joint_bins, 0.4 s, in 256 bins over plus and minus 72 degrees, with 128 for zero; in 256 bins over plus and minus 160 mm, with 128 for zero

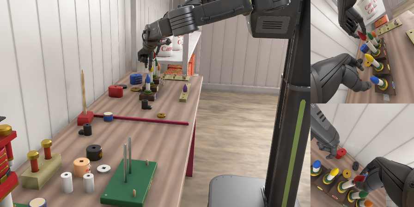R joints 92 49 -113 106 45 -54 78, 561 -199 208, 0 0 -100, 100 0 0, 7, tips 13 26 104, 13 54 105, 5 37 54, -9 35 48, -18 35 44. L joints 74 14 -95 75 71 -40 9, 562 -69 164, 0 0 -100, -55 84 0, 22, tips 13 -15 105, 13 -63 105, 5 -36 62, -8 -34 55, -18 -32 50. Torso joints 763. Base. Camera 249 1355 507, 18 -92 -34, -98 -19 1

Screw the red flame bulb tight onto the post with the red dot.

126 128 128 127 126 129 129 0 128 128 128 128 128 128 128 128 128 128 128 128 128 128 128 128 128 128 128 128 128 128 70 128 128 128 128 128 128 128 128 128 128 128 128 128 128 128 128 128 128 128
